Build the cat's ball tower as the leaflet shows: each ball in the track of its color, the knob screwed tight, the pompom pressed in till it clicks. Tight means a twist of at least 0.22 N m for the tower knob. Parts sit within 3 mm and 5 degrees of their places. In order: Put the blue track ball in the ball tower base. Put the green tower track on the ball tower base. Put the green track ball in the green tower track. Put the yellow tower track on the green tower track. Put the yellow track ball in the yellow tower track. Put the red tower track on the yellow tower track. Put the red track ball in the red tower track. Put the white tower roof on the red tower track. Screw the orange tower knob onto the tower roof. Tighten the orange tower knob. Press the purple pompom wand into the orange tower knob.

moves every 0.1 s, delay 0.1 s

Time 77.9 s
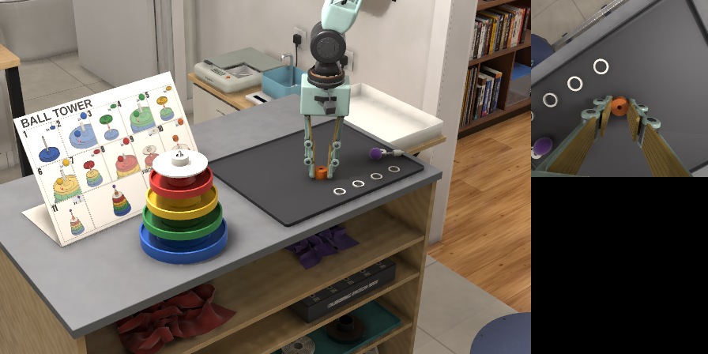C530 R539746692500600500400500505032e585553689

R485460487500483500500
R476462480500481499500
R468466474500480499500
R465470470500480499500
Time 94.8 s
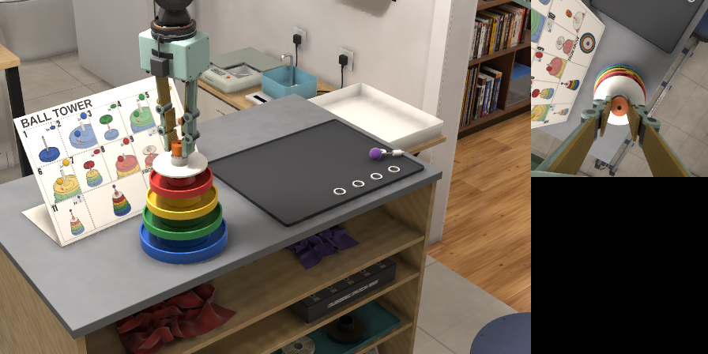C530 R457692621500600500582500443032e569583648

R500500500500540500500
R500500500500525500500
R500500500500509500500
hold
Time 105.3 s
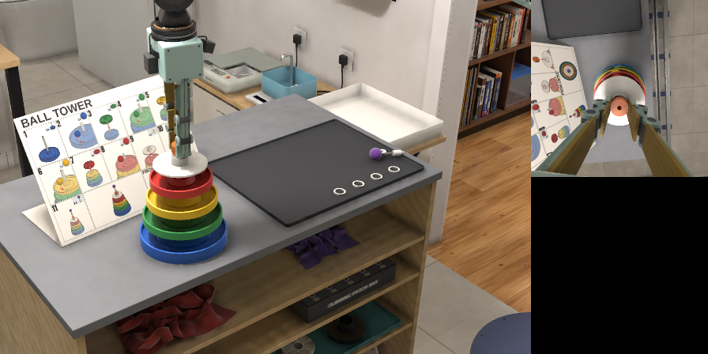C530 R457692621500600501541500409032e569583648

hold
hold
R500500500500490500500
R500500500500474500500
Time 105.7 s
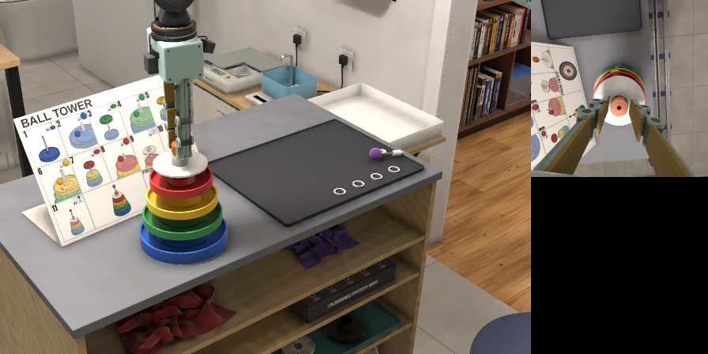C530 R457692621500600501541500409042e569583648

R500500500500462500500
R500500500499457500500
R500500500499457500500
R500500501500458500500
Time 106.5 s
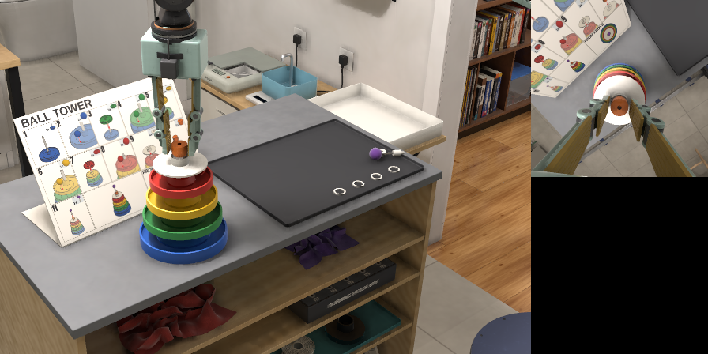C530 R457692621500600500600500495042e570582648

R500500500500458500500
R500500500500458500500
R500500500500458500500
R500500500500458500500
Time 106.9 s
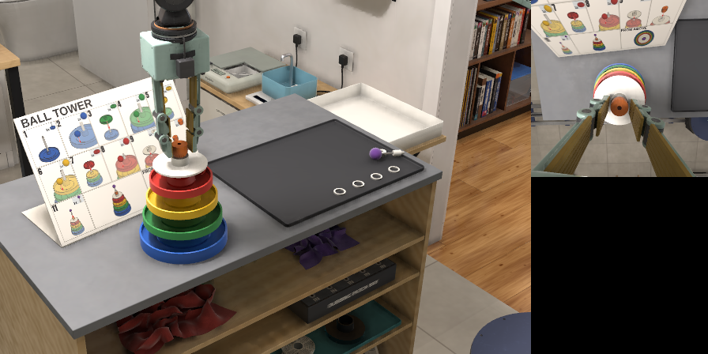C530 R457692621500600500584500554042e570582648

R500500500500457500500
R500500500500457500500
R500500500500458500500
R500500500500458500500
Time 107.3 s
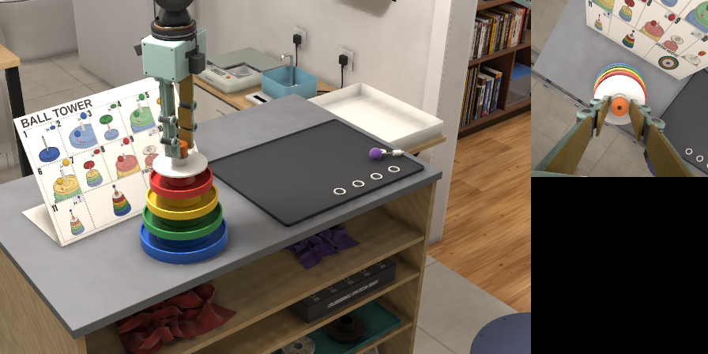C530 R457692621500600500537500593042e569582648

R500500500500458500500
R500500500500458500500
R500500500500458500500
R500500500500457500500
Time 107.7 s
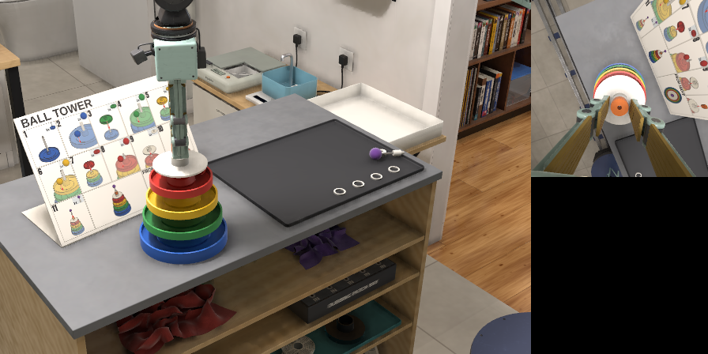C530 R457692621500600500476501597042e569583648

R500500500500457501500
R500500500500458501500
R500499500500458500500
R500500500501458500500
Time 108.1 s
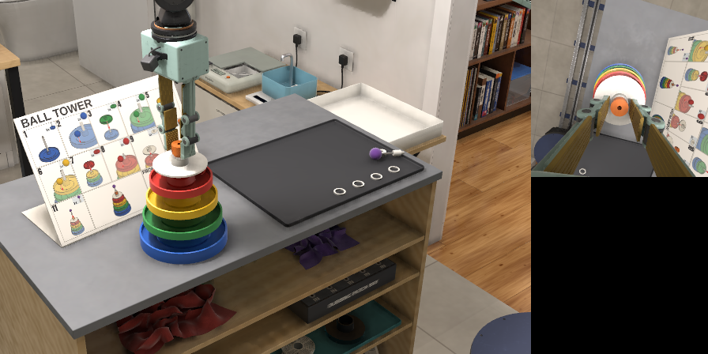C530 R457692621500600500424500565042e570582649

R500501500500458500500
R500500499500458500500
R500500500500457500500
R500501500500457500500
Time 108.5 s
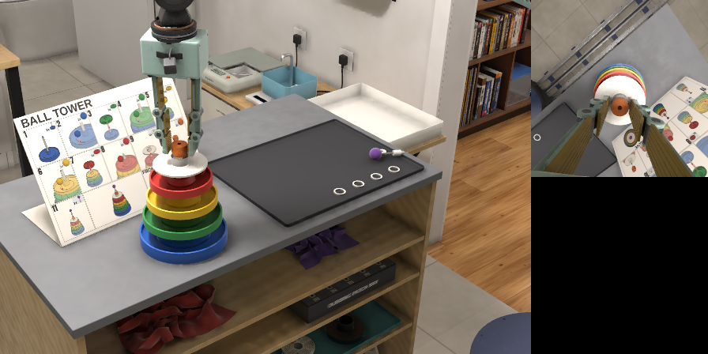C530 R457692621500600500400500509043e569583648

R500499500500458500500
R500500500500458500500
R500500500500458500500
R500500500500458500500
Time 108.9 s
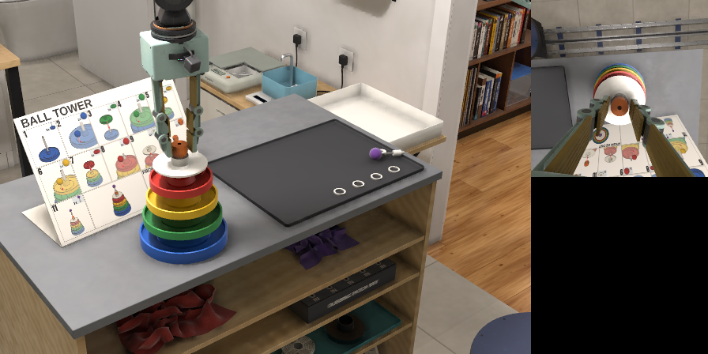C530 R457692621500600500414500449042e569583648

R499500500500457500500
R500500500500457500500
R500500500500458500500
R500499500500458500500
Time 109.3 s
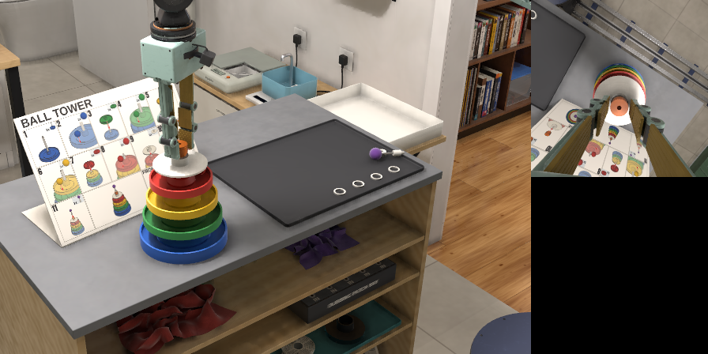C530 R457693621500600500460500408043e569583648

R500500500500467500500
R500500500500483500500
hold
hold
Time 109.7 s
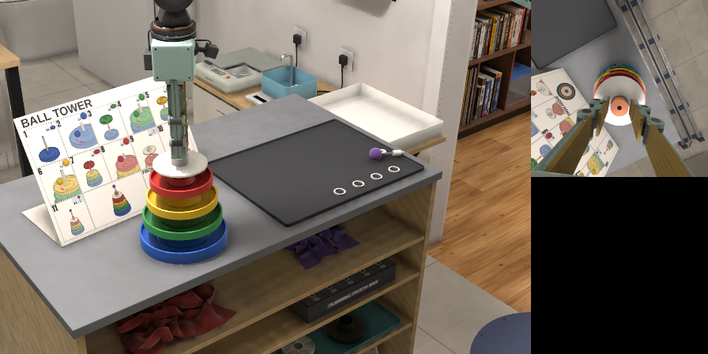C530 R457692621500600500505500400042e569583648

R500500500500501500460
R500500500500500500460
R500500500500500500460
hold
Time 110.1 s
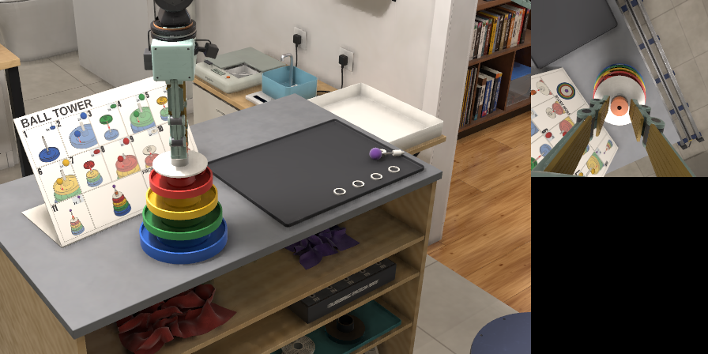C530 R457692621500600500504500400042e569583648

R500500500500500500467
hold
hold
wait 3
R500500500500518500500
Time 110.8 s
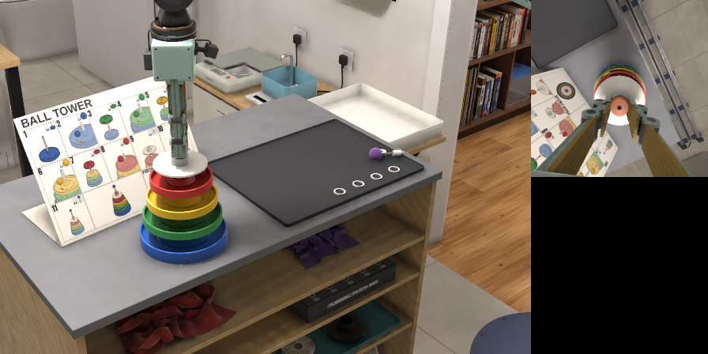C530 R457692621500600500505500400032e569583648

R500500500500535500500
R500500500500543500500
R500500500500542500500
R500500500500542500500
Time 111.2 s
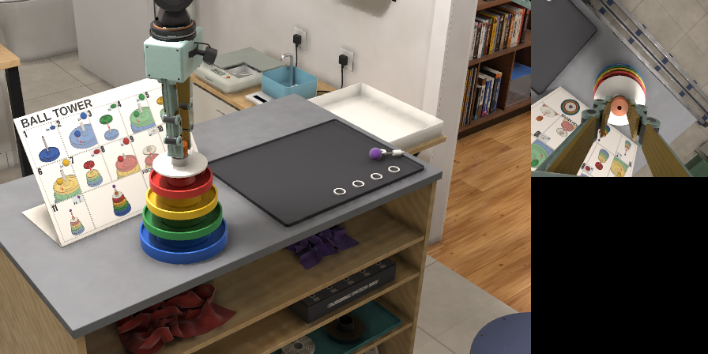C530 R457692621500600500465500406032e569583648

R500500500500542500500
R500500500500542500500
R500500500500543500500
R500500500500543500500
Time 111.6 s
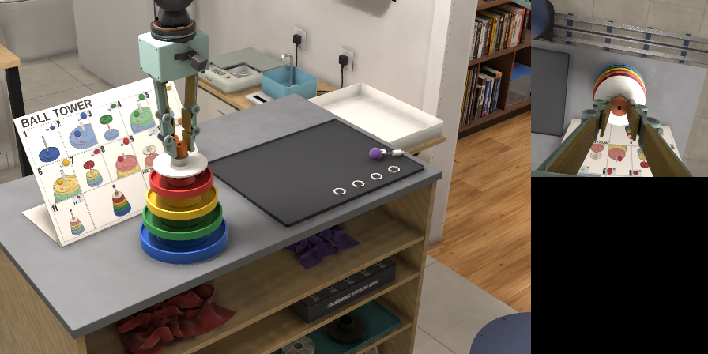C530 R457692621500600500418500443032e569583648

R500500500500542500500
R500500500500542500500
R500500500500543500500
R500500500500543500500
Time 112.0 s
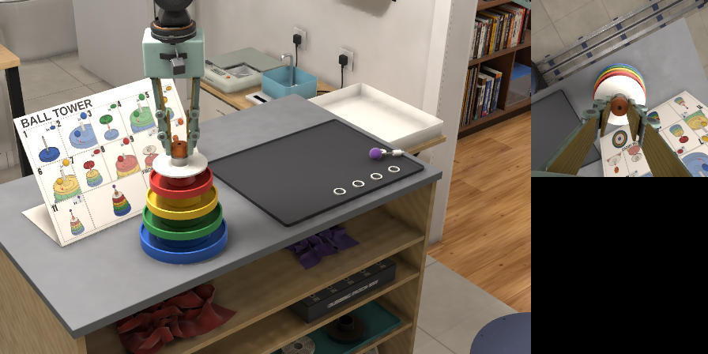C530 R457692621500600500400500502032e569583648

R500500500500542500500
R500500500500542500500
R500500500500542500500
R500500500500543500500
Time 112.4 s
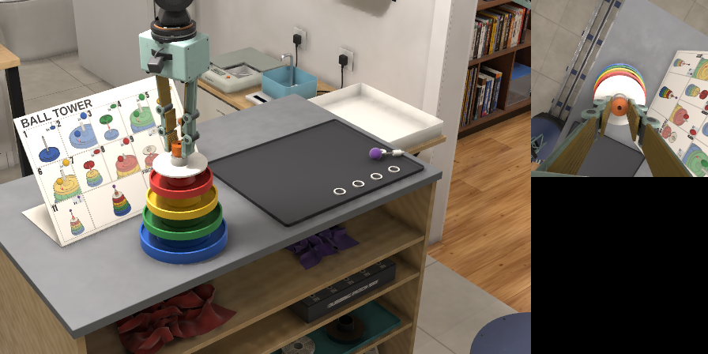C530 R457693621500600500420500560032e569583648

R500500500500543500500
R500500500500543500500
R500500500500542500500
R500500500500542500500
